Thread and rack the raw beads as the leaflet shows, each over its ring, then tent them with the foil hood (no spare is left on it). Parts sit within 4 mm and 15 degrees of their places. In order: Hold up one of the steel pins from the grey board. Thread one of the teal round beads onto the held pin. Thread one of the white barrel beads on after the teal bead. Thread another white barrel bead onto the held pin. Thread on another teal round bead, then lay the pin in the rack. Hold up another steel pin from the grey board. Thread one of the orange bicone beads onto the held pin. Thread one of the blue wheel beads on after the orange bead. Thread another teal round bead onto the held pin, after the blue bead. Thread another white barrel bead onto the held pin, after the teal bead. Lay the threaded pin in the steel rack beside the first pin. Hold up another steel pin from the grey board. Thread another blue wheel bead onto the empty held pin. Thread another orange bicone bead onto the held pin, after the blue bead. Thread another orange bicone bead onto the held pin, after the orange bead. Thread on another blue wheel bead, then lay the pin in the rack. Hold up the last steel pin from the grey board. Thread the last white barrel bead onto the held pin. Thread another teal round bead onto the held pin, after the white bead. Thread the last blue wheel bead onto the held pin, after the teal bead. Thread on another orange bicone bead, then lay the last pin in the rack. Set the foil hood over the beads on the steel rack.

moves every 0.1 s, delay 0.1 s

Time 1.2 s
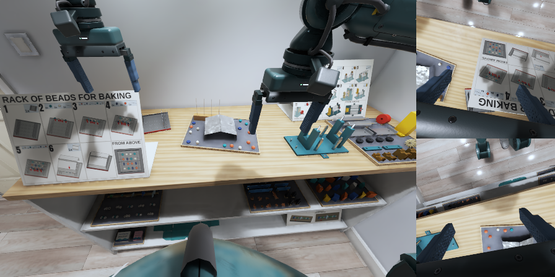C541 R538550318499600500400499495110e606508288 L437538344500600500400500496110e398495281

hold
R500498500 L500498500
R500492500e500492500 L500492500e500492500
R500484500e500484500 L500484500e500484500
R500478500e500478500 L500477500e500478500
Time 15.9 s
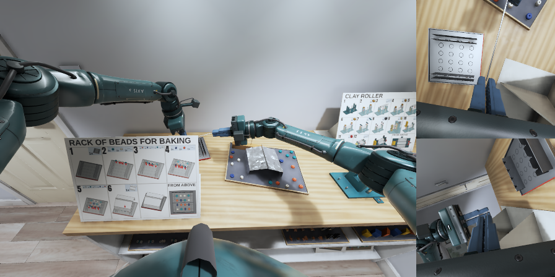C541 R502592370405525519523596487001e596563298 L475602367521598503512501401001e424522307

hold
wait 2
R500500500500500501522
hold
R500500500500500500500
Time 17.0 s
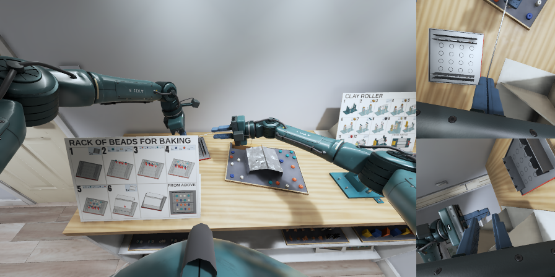C541 R503592370405525519523597487023e596563298 L475602367521598503512501401000e424522307

R525494492502499495500
R537493490504498488500
R545495493505498483500
R549498501506498481500
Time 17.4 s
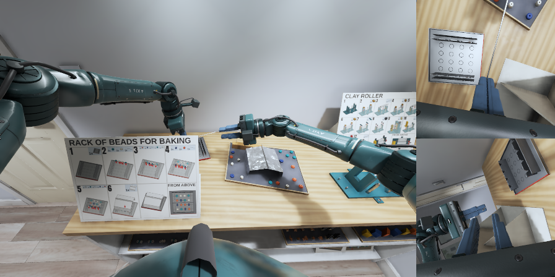C541 R515589367408535519534594491023e606555293 L475602367521598503512501401000e424522307

R551501507506498481500
R552501510506498481500
R552502510506498481500e508479496
R552503510505497481500e506479496
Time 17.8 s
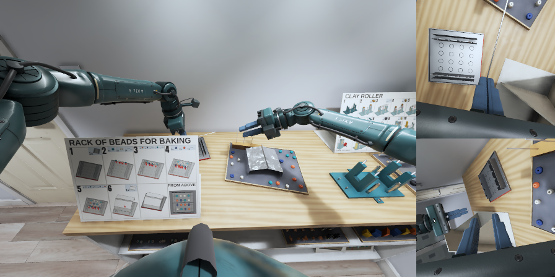C541 R536590370421557521558581501023e612546290 L475602367521598503512501401000e424522307

R549508509505497481500e504485497
R546515508506498481500
R543523508506498481500
R541529507506498481500
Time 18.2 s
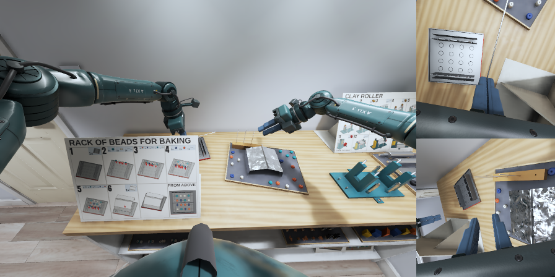C541 R557594374438575525578562509023e613541289 L475602367521598503512501401000e424522307

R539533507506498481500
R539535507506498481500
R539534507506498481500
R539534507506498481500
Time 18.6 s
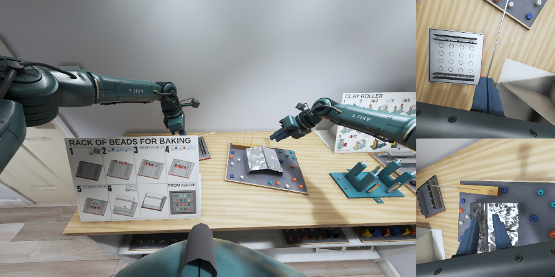C541 R573608377460586530592537516023e613543289 L475602367521598503512501401000e424522307

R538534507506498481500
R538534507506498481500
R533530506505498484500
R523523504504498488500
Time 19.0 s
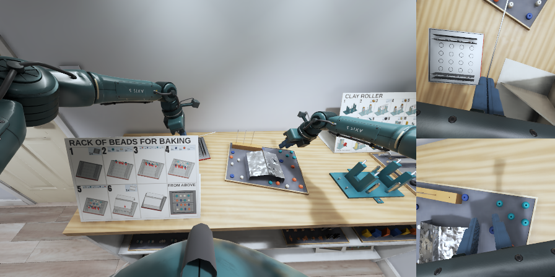C541 R590623380483591537597509521023e611546290 L475602367521598503512501401000e424522307

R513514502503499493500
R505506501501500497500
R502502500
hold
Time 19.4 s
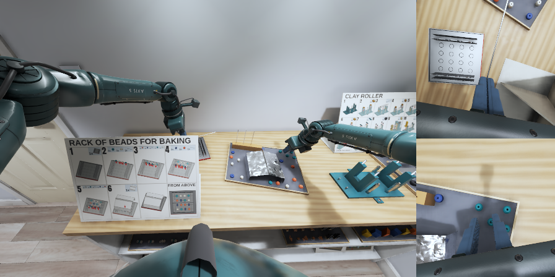C541 R594628381491591540598500522023e610547291 L475602367521598503512501401000e424522307

hold
hold
R503507500
R505514500
R504518500
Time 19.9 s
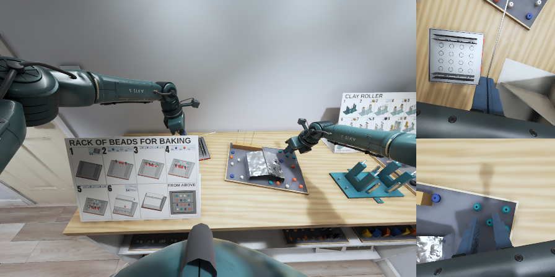C541 R596631381491591540598500522023e610549291 L475602367521598503512501401000e424522307

R501517501
R499511500
hold
R500500500
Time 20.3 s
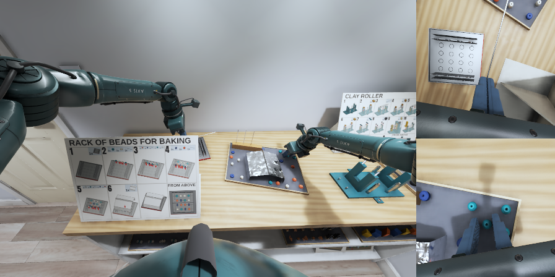C541 R596636381491591540598500522023e608552292 L475602367521598503512501401000e424522307

hold
R500500501500500500490
hold
hold
hold
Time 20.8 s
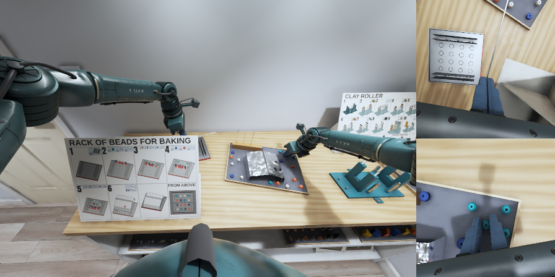C541 R596636381491591540598500522015e608552292 L475602367521598503512501401000e424522307

R500498500
R499490500500500500497
R496481499500500502500e506486497
R484474498498502508500
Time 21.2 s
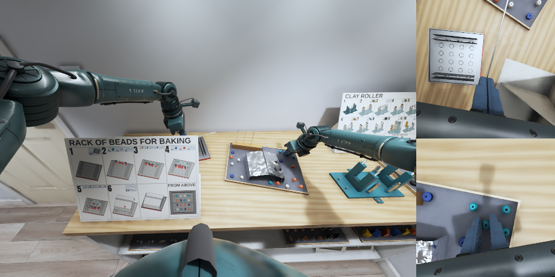C541 R595632381490591540598501522015e609549292 L475602367521598503512501401000e424522306

R470471496496503514500
R461471496496503518500
R460473495495503519500
R459474495495503519500
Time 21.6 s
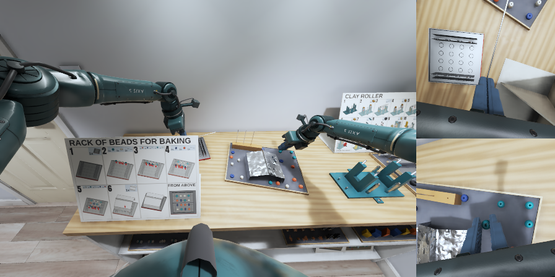C541 R581620379470589535595525517015e612546290 L475602367521598503512501401000e424522307

R458474495495503519500
R458476495495503519500
R458478495495503520500
R456481494495503520500
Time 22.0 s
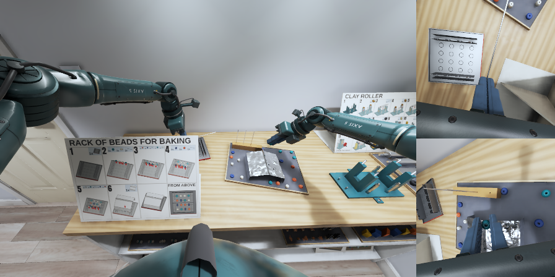C541 R563609377448580531585552510015e612546290 L475602367521598503512501401000e424522307

R455483494496504519500
R454483495496504519500
R454483495496503519500
R454483495495503519500
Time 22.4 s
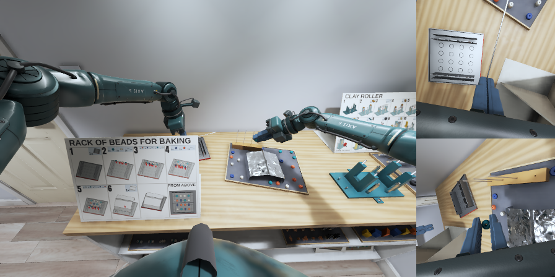C541 R544602374429564529568574502015e611550290 L475602367521598503512501401000e424522307

R455483494495503520500e494510504
R455483494496503520500
R454483494496503519500
R455484494496503519500
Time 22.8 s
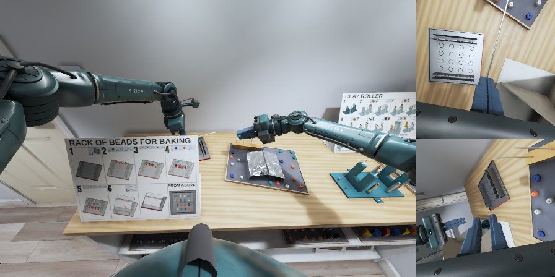C541 R524595372415544529544589494015e608555292 L475602367521598503512501401000e424522307

R457485495496503518500
R466491496496503514500
R477496497498502510500
R489499498
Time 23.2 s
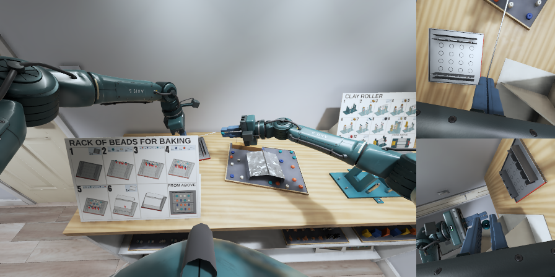C541 R510590370409527530524596488015e604562293 L475602367521598503512501401000e424522307

R496500499500500502500
hold
hold
R500501503
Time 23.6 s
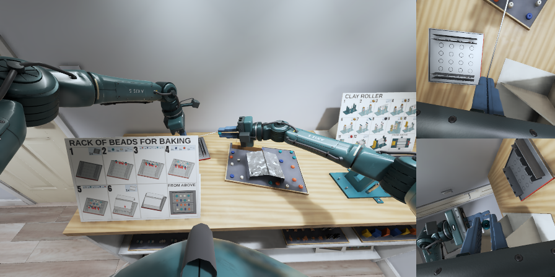C541 R509590370408525530522597487015e603563293 L475602367521598503512501401000e424522307

R499501507
R498502508
R497501508
R497501505
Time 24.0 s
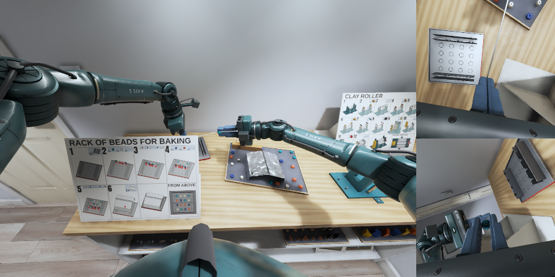C541 R508591373408525530522597487015e601563295 L475602367521598503512501401000e424522307

R496501502
R495502501
R494502500
R491502499
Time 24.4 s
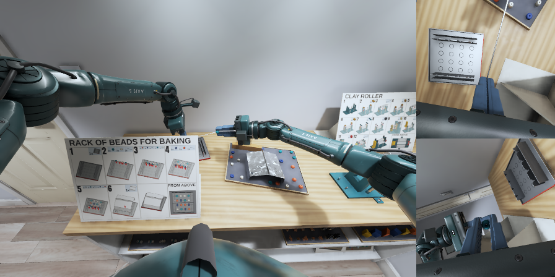C541 R506592373408525530522597487015e599564296 L475602367521598503512501401000e424522307

R488502498
R482504498
R477505498
R473506497
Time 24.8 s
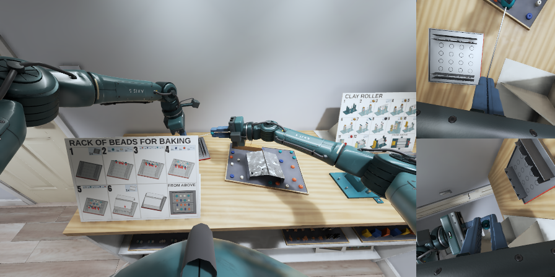C541 R499593373408525530522597487015e595565298 L475602367521598503512501401000e424522307

R470506497
R468507496
R470507497
R475506497
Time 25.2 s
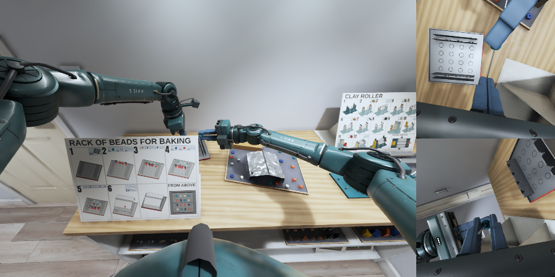C541 R486596371408525530523597487015e588567301 L475602367521598503512501401000e424522307

R481504498
R490502499
hold
hold
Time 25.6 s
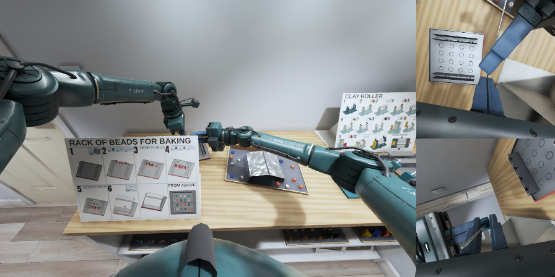C541 R481597370408526530523597487015e584568302 L475602367521598503512501401000e424522307

hold
hold
R500500500500500500506
hold
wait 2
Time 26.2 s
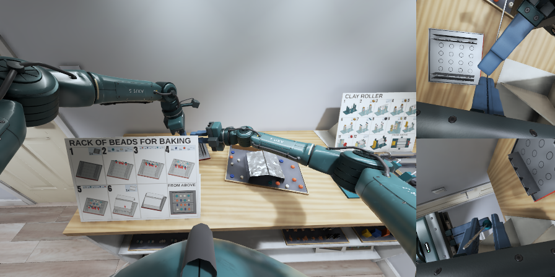C541 R481597371408526530523597487021e584568303 L475602367521598503512501401000e424522307

R505499499
R513496496500501499500
R521494495499503495500
R526493494497505489500
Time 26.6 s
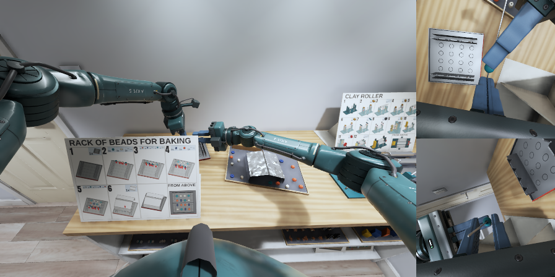C541 R486596369410528532525596486021e590564302 L475602367521598503512501401000e424522307

R528492495495507485500
R528492495495508484500
R529494497495508484500
R530495499495508483500
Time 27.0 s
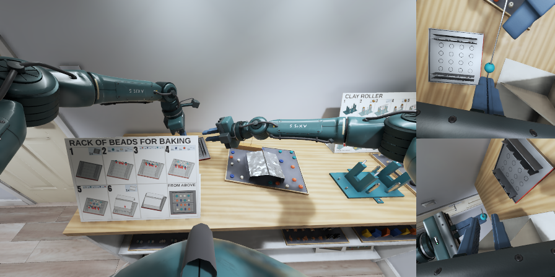C541 R497593367422550539544587476021e595535304 L475602367521598503512501401000e424522307

R530496501495508483500
R529496503495508483500
R525498504495507485500
R518499504496505488500
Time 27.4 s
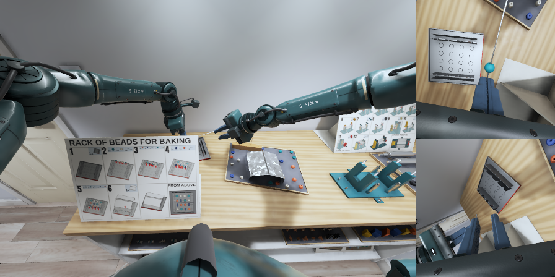C541 R509591368440568543559573465021e586510303 L475602367521598503512501401000e424522307

R513501503497504491500e487483498
R513502502498504491500e494491498
R516503502497505490500e495494499
R516507503496506488500e492496501
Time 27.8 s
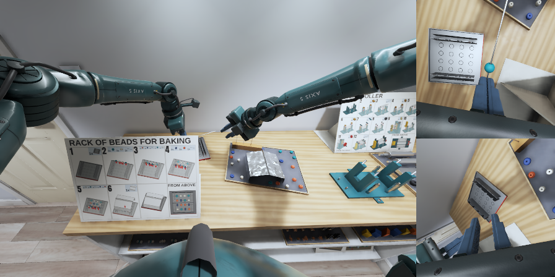C541 R515592369453577543566563458021e582504302 L475602367521598503512501401000e424522307

R516513504496507486500e488499504
R515519504496508484500e482501507
R515524503496508483500e479505510
R515527502495509483500e480512512
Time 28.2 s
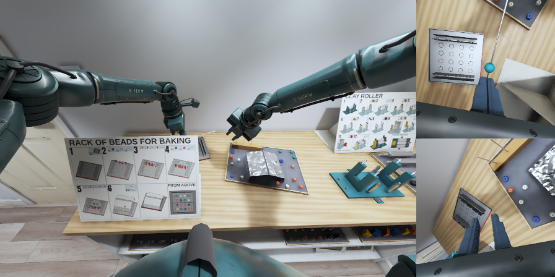C541 R522599370476588542573544448021e576505305 L475602367521598503512501401000e424522307

R515527503495509483500e482517512
R516527503495509483500e483523513
R515527503495508482500e484527513
R515526503495508482500e484530512
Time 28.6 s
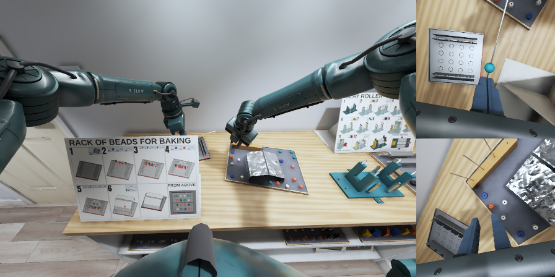C541 R529611371504593536573521436021e569514310 L475602367521598503512501401000e424522307

R515526503496509483500e483535512
R513524502497507485500e485533509
R509520501497505489500e490527505
R505513501498503494500e495520503
